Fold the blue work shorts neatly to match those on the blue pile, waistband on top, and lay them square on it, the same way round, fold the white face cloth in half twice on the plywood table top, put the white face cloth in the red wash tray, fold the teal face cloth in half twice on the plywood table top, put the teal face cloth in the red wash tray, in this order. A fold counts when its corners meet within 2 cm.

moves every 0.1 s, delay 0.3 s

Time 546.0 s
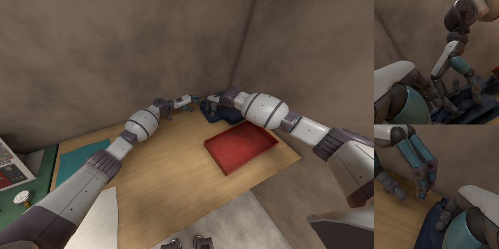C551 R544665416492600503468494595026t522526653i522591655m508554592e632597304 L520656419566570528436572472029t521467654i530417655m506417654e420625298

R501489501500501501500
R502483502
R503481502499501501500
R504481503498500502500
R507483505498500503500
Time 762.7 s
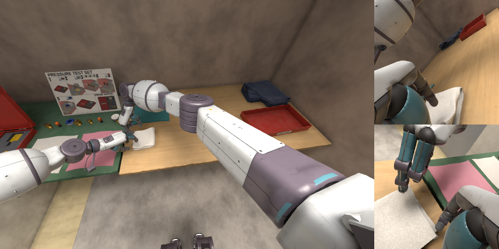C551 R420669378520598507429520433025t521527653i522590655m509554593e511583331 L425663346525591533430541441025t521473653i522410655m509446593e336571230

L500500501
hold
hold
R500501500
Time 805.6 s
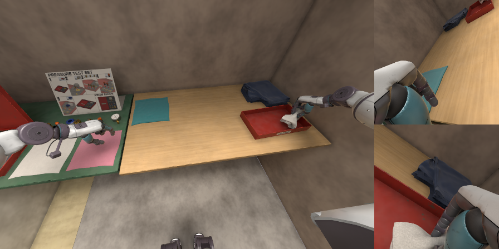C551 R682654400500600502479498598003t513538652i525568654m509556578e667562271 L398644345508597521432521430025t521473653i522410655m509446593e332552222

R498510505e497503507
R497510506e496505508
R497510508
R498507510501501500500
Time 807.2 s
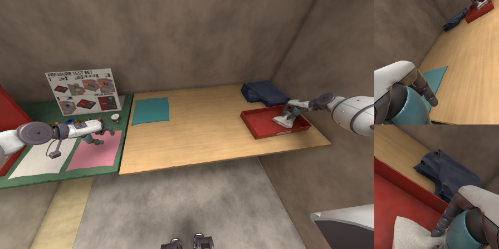C551 R679669408500600502480498598003t513538652i525568654m509556578e660572282 L398644345508597521432521430025t521473653i522410655m509446593e332552222

Rt509500500i500506500m500501504
Rt509487501i498519501m500500508
Rt508482501i497524500m500499508
Rt505482500i497524499
Rt502487499m500500503
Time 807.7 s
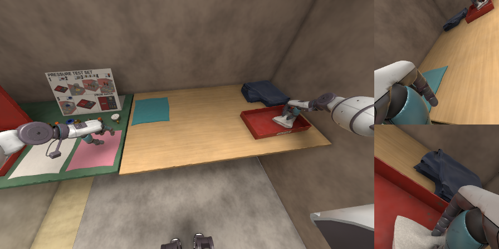C551 R679669408500600502480498598008t515536653i524572655m509556581e660572282 L398644345508597521432521430025t521473653i522410655m509446593e332552222

Rt501492499i499505500m500499506
Ri500499500
hold
Rt500507500i501497500
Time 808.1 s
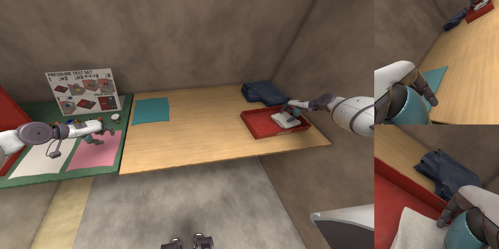C551 R679669408500600502480498598040t522517653i521599654m509555588e660572282 L398644345508597521432521430025t521473653i522410655m509446593e332552222

Rt499515499i501491499m500500497
Rt500522498i502484498m500499496
Rt501520497i502483497m500499496
Rt501510499i501492499m500500496
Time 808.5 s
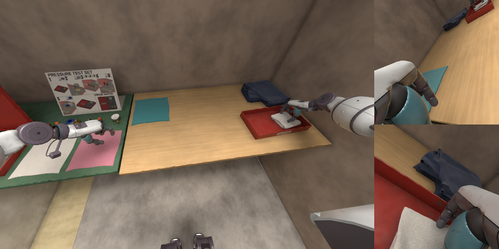C551 R679669408500600502480498598037t522518653i522596654m509554593e660572282 L398644345508597521432521430025t521473653i522410655m509446593e332552222

R500494500t500502501i500500501m500500496
R500486500499499500500t499498502i499503502m500500496
R499480500t499497501i499503501m500500496
R497480500t499490501i499507501m500500503
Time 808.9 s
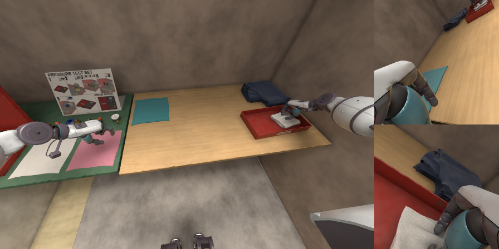C551 R679669408500600502480498598008t523538651i524580652m509554587e660572282 L398644345508597521432521430025t521473653i522410655m509446593e332552221

R497481500t500488501i499510501
R497485501t500486501i499511501m500501508
Ri499508500m500501506
R499500500500500501500
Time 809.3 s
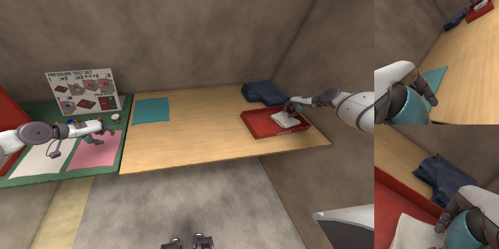C551 R678661408500600501479499598018t521531652i522586654m509553586e662568280 L398644345508597521432521430025t521473653i522410655m509446593e332552222

hold
hold
R503497505500503500500
R506495510500506500500
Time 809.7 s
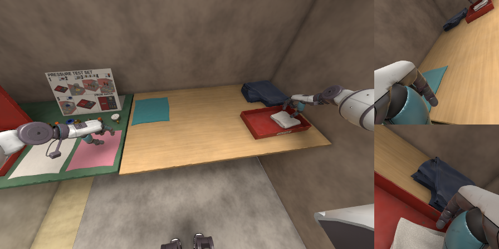C551 R678658408499600502480498598035t522520653i521596654m509554593e663567279 L398644345508597521432521430025t521473653i522410655m509446593e332552221

R507494513500508500500
R508495513500508499500
R508494512500508499500
R508494512500508499500
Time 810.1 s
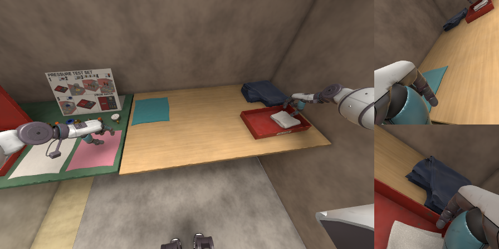C551 R679657411499600502485498599035t522520653i521596654m509554593e662567281 L398644345508597521432521430025t521473653i522410655m509446593e332552222

R508494512500508500500
R507495512500507500500
R505496508
hold
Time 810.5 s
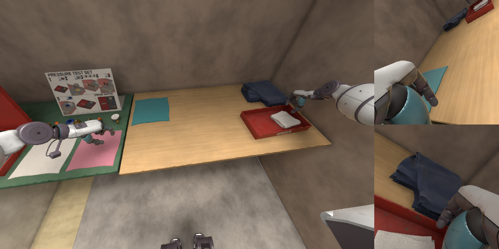C551 R682655416500600501497499600035t522520653i521596654m509554593e660567285 L398644345508597521432521430025t521473653i522410655m509446593e332552222

hold
hold
hold
R500500500500501500500
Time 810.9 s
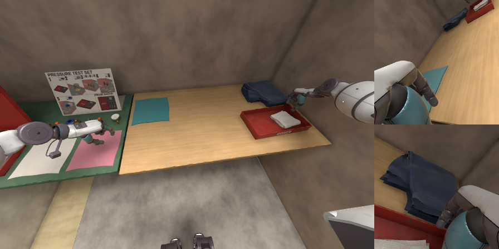C551 R684654419500600501502499600035t522520653i521596654m509554593e658567288 L398644345508597521432521430025t521473653i522410655m509446593e332552221

Rt519507501i500514500m499500507
Rt551534492i504537494m498514538
Rt565561472i509563479m496567561
Rt545579452i513558472m498620533
